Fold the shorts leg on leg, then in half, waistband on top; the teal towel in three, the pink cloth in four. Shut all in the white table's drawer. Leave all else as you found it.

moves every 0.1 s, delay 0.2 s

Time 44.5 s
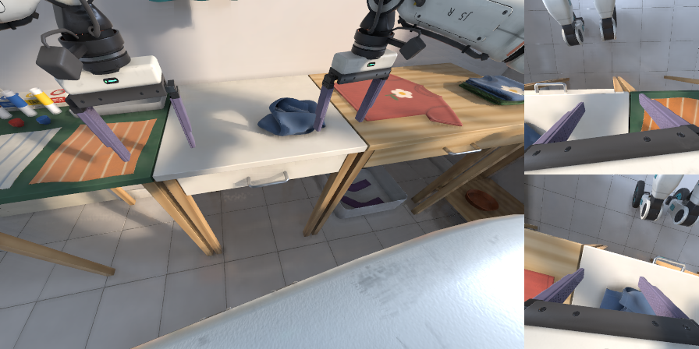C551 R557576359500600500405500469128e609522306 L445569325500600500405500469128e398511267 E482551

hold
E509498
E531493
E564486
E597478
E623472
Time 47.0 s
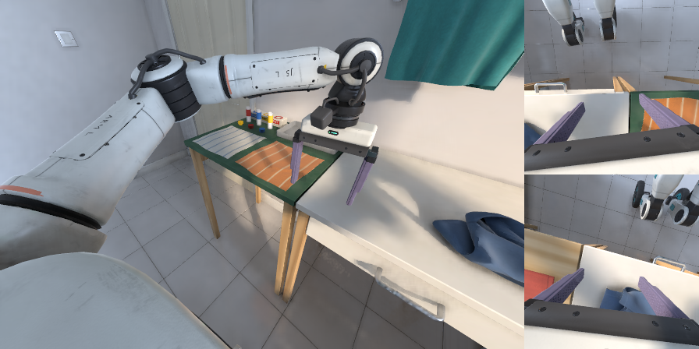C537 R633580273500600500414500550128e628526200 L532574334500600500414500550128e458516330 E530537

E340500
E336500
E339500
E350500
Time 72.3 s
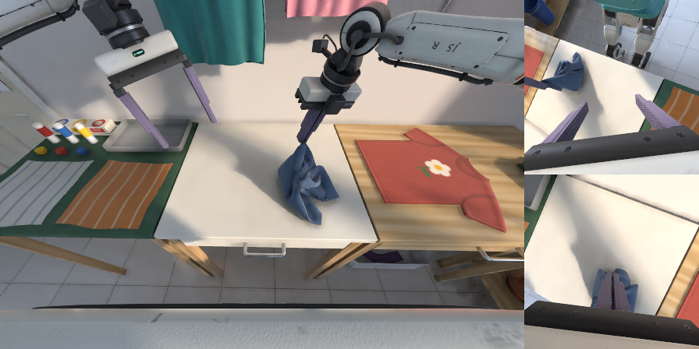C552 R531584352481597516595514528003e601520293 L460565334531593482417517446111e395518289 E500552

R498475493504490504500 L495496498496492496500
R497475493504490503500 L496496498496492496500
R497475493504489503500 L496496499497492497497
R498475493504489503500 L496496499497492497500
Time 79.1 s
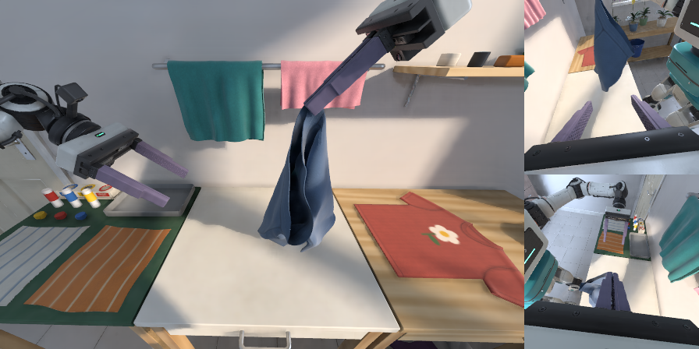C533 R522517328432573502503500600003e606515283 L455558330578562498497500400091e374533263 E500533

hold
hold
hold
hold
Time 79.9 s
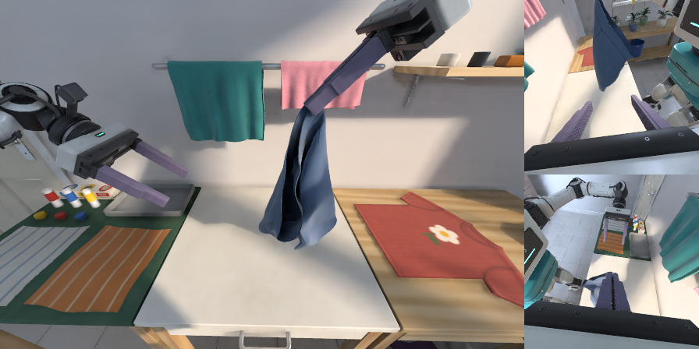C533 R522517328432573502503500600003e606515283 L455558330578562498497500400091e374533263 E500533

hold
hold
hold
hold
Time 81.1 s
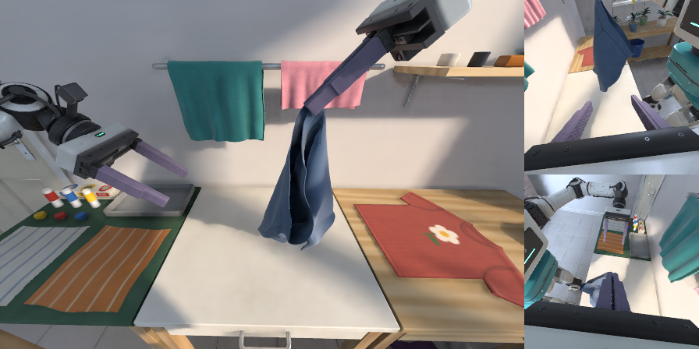C533 R522517328432573502503500600003e606515283 L455558330578562498497500400091e374533263 E500533

hold
hold
hold
hold
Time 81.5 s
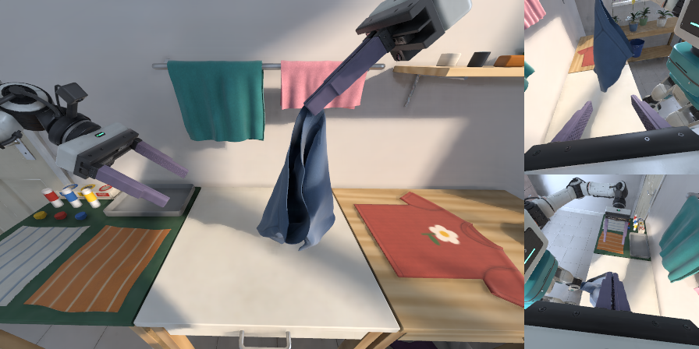C533 R522517328432573502503500600003e606515283 L455558330578562498497500400091e374533263 E500533

hold
hold
hold
hold
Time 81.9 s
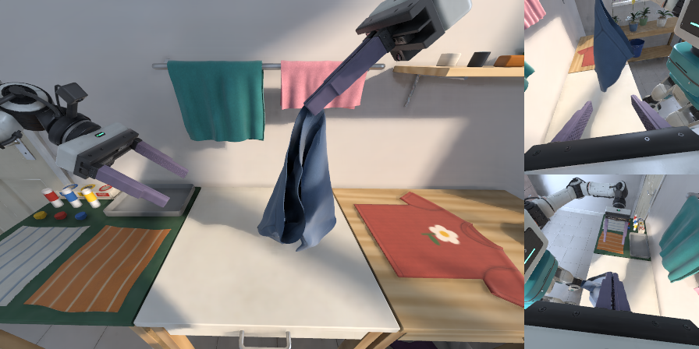C533 R522517328432573502503500600003e606515283 L455558330578562498497500400091e374533263 E500533

hold
hold
hold
hold
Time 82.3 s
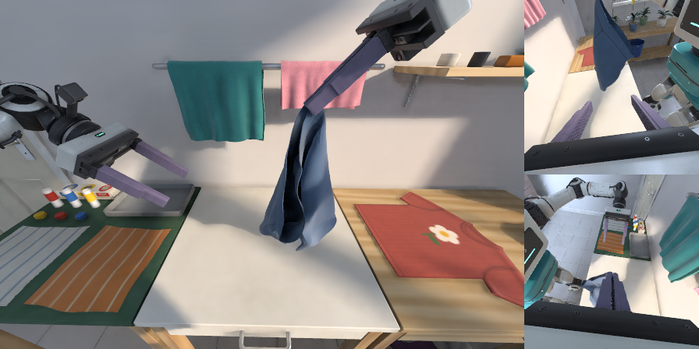C533 R522517328432573502503500600003e606515283 L455558330578562498497500400091e374533263 E500533

hold
hold
hold
hold
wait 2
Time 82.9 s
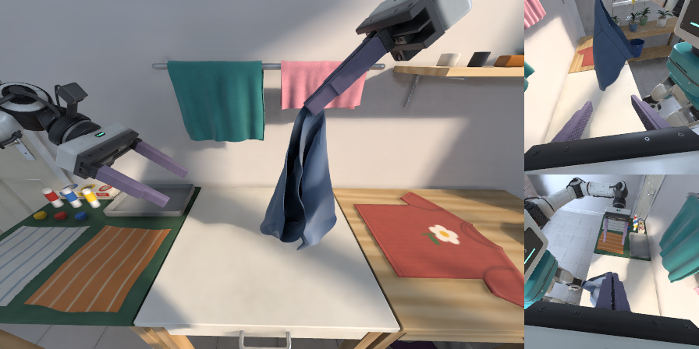C533 R522517328432573502503500600003e606515283 L455558330578562498497500400091e374533263 E500533

hold
hold
hold
hold
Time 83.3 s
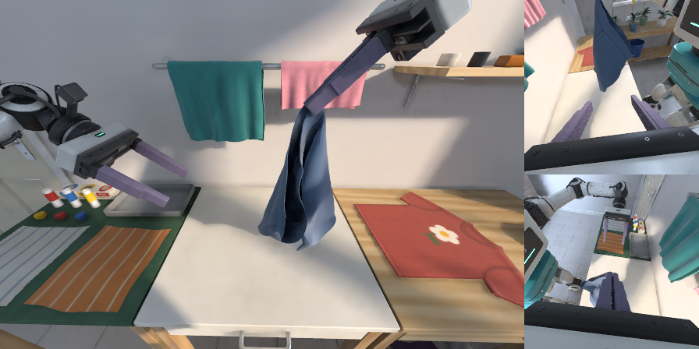C533 R522517328432573502503500600003e606515283 L455558330578562498497500400091e374533263 E500533

hold
hold
hold
hold
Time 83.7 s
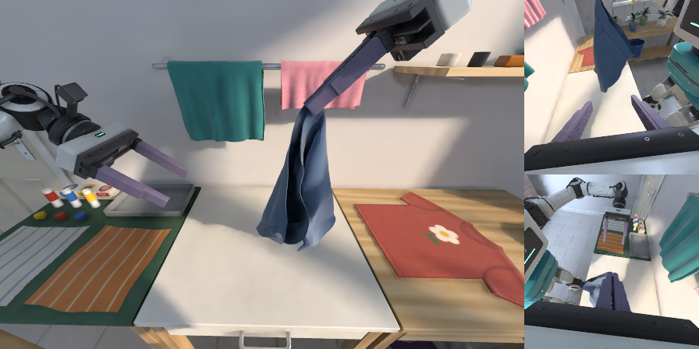C533 R522517328432573502503500600003e606515283 L455558330578562498497500400091e374533263 E500533

hold
hold
hold
hold
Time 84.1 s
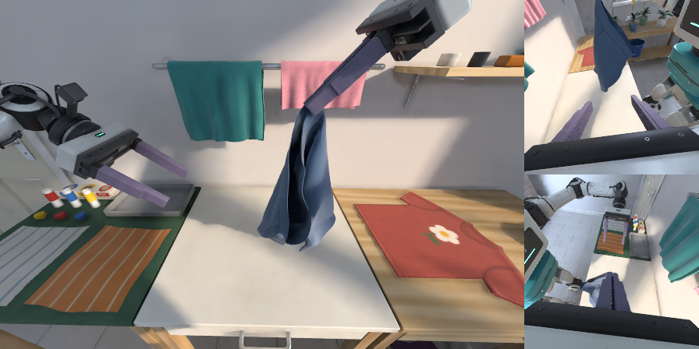C533 R522517328432573502503500600003e606515283 L455558330578562498497500400091e374533263 E500533

hold
hold
hold
hold
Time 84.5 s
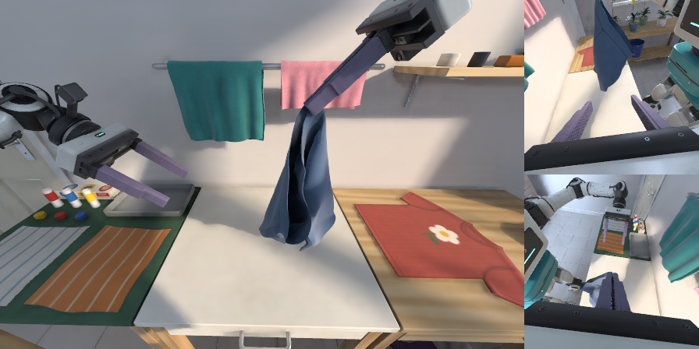C533 R522517328432573502503500600003e606515283 L455558330578562498497500400091e374533263 E500533

hold
hold
hold
hold
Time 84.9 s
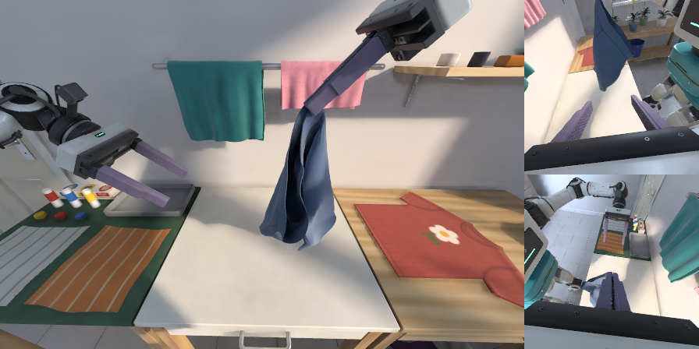C533 R522517328432573502503500600003e606515283 L455558330578562498497500400091e374533263 E500533

hold
hold
hold
hold
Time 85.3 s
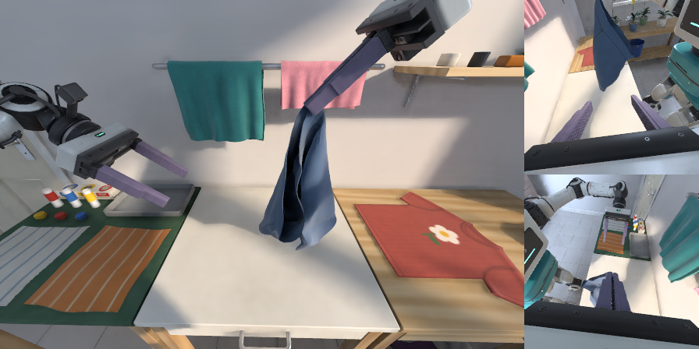C533 R522517328432573502503500600003e606515283 L455558330578562498497500400091e374533263 E500533

hold
R500500500 L501500499500499500500
R499500501500501500500
R499500501500502500500 L502499498500498500500
R498500502500503500500 L503499497500497500497
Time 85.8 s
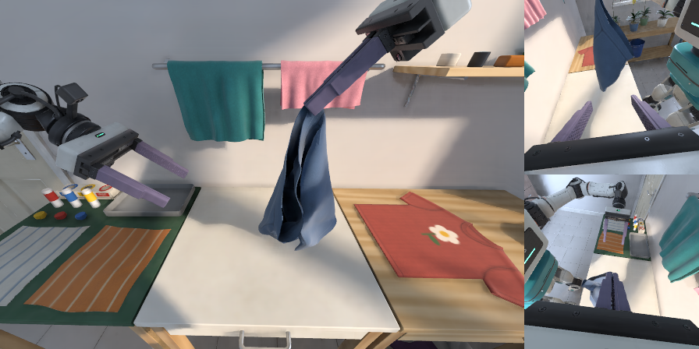C533 R521517328432573502503500600003e606515283 L456558329578562499498500400091e374533263 E500533

R497499503500504500500 L504499496500496499500
R496499504501505500500 L505498495500495499500
R496500504501506500500 L505498494500494500500
R496500505500507500500 L506498494500493500500
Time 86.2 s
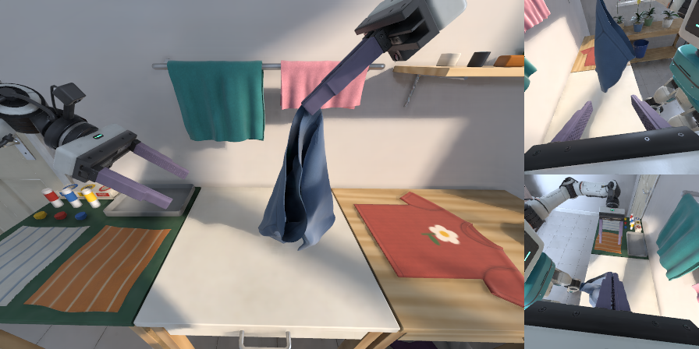C533 R520517329432573505508500600003e606514282 L457558328579562503503500400088e373533261 E500533

R495499506500508501500 L507498493500492499500
R494499506500508501500 L507498492500492499500
R494500506500509500500e501494496 L507498491500491499500
R494500506500509500500 L508498491501491499497
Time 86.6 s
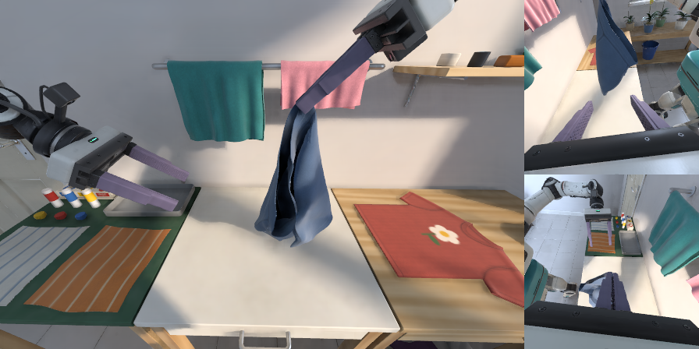C533 R518517331433573512517500598003e606513282 L459557326578561510513500401088e370534255 E500533

R494499506500509500500 L508498491501491499500
R495500507500510500500 L508497491500491499500
R494500507501510500500 L508497491500491499500
R494499506501509500500 L508497491500491499500
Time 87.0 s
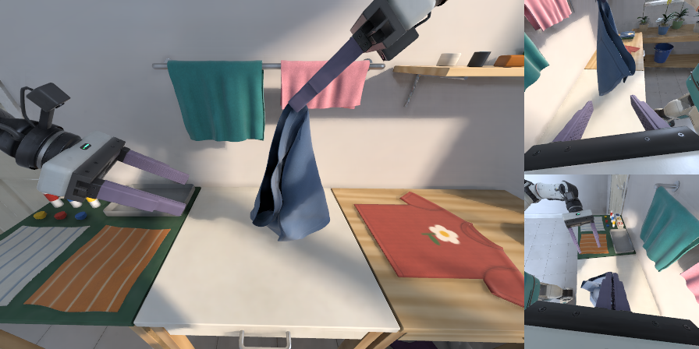C533 R516517335436573522532500595003e606511281 L463556321576560523528501404085e368534249 E500533

R494499506500508500500 L507498492500492499500
R495499506500508501500 L507499493500492499500
R495500505500508501500 L507499493500492499500
R496500505500508500500 L506498492500493499500
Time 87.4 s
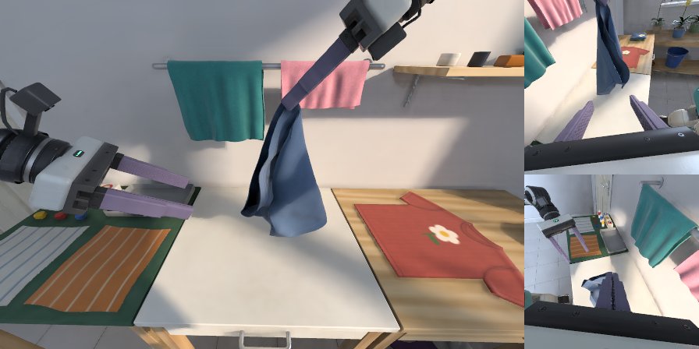C533 R513517337439573530543500590003e605509280 L466555318574559532539501408085e366535244 E500533

R496500505500507500500 L505498493500494499500
R497499504500506500500 L504498495500495499500
R498499503500504500500 L504499496500496500500
R498500502500503500500 L503499496500497500500
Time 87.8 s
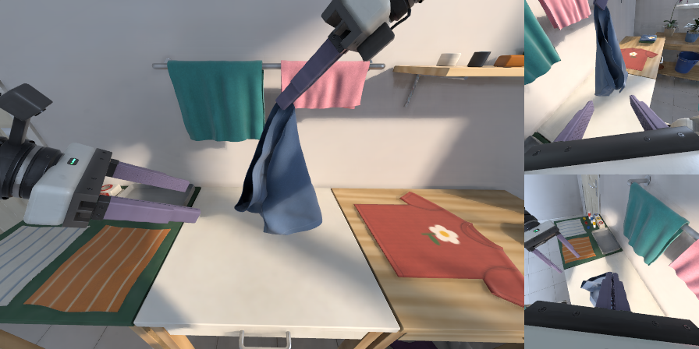C533 R511517339443573537554500584003e604507280 L469555315570558541550500414085e366535241 E500533

R499500501500503500500 L502500497500498500500
R499500501 L501500499
L501500499500499500500
hold
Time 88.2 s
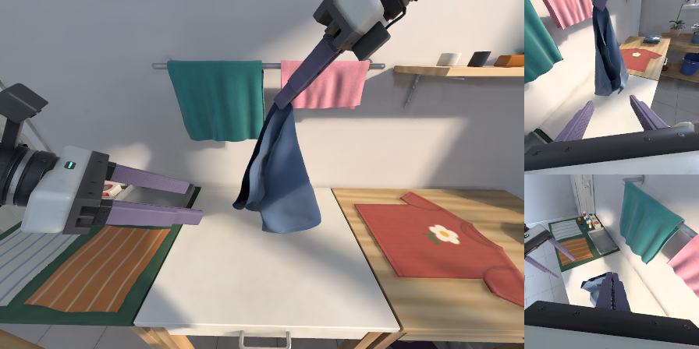C533 R511517340445573540558500581003e603506280 L470554313568558544554500416085e365535241 E500533

hold
hold
hold
hold
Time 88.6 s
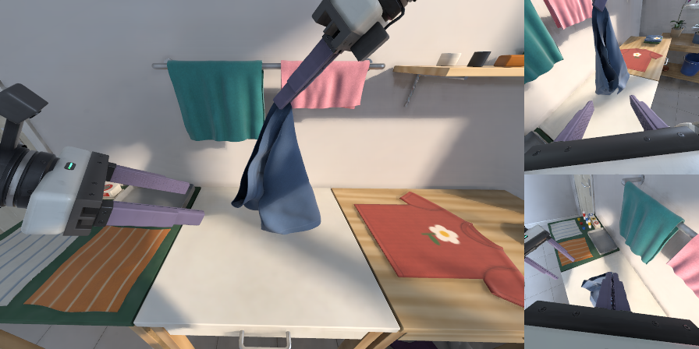C533 R510517340445573540558500581003e603506280 L470554313568558545555500416085e365535241 E500533

hold
hold
hold
hold
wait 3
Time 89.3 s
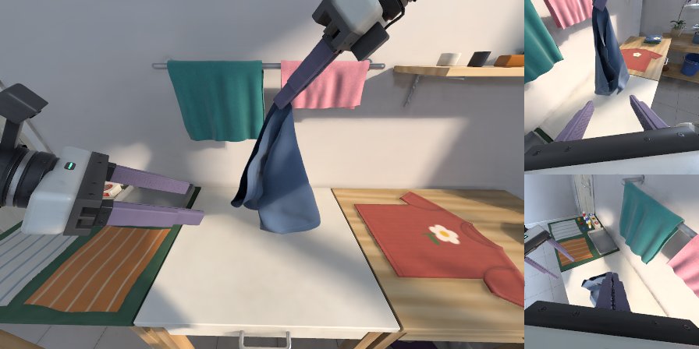C533 R510517340444573540558500581003e603506280 L470554313568558544555500416085e365535241 E500533

hold
hold
hold
hold
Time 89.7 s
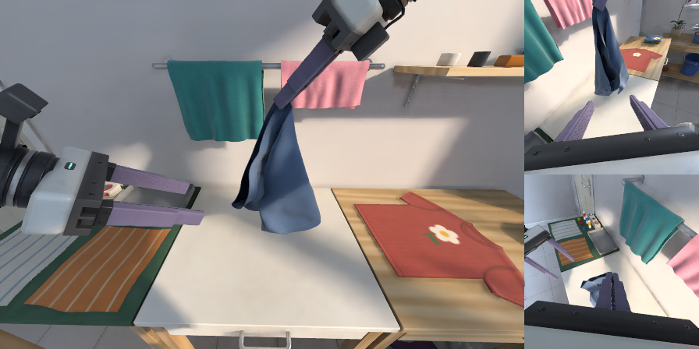C533 R510517340444573540558500581003e603506280 L470554313568558544555500416085e365535241 E500533

hold
hold
hold
L510505505500500500497
L520510509e506490521
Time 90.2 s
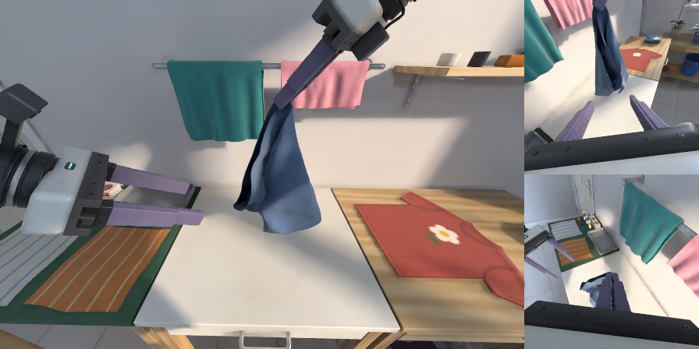C533 R510517340444573540558500581003e603506280 L470554313568558544555500416085e365535241 E500533

L523512510
L521511510
L519511509
L518510508
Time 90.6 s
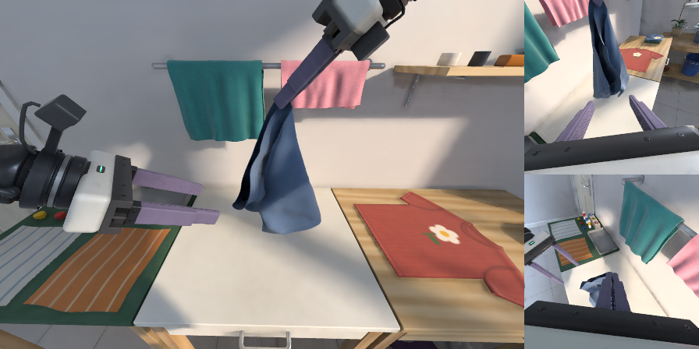C533 R510517340445573540558500581003e603506280 L477558316568558544554500416082e368531248 E500533

L517509508
L516508507
L514509507500500500497
L512508507
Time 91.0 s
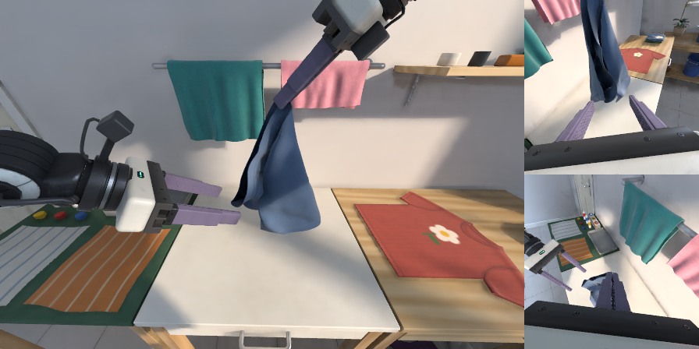C533 R510517340445573540558500581003e603506280 L485562320568558544555500416082e372529258 E500533

L511507506
L510506505
L509506505
L509506505500500500488
